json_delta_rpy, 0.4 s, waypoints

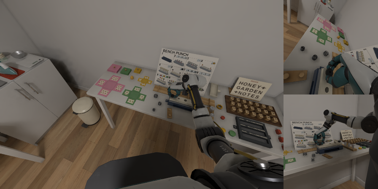R 539 -326 883, 0 0 -100, 76 65 0, 19, tips 14 29 124, 25 62 126, 7 64 125, -10 40 62, -21 39 57. Base. Camera 70 -18 1517, 63 -10 -77, -17 -99 0

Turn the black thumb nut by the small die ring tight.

{"arm": {"position": {"x": 0.7, "y": 0.6, "z": 0.1}, "rotation": {"roll": 0.0, "pitch": -0.2, "yaw": -51.3}, "grip": 0.04, "thumb": {"thumb_x": 5.8, "thumb_y": 30.8, "thumb_z": -11.9}, "index": {"index_x": -3.4, "index_y": -16.6, "index_z": -5.6}, "middle": {"middle_x": -1.0, "middle_y": -15.6, "middle_z": -6.5}, "ring": {"ring_x": 0.1, "ring_y": 0.4, "ring_z": -4.2}, "little": {"little_x": 0.2, "little_y": 0.0, "little_z": -2.7}}}
